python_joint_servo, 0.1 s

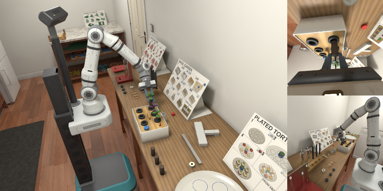R joints 12 13 128 -59 51 126, 430 -230 154, -4 -67 -74, 100 -6 0, 23. Torso joints 511. Base. Camera 87 -1404 920, 21 83 -51, 95 -30 -10
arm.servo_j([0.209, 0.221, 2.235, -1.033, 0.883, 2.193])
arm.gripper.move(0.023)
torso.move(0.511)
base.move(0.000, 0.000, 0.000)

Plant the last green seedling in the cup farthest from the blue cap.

arm.servo_j([0.212, 0.233, 2.244, -1.049, 0.870, 2.216])
arm.gripper.move(0.018)
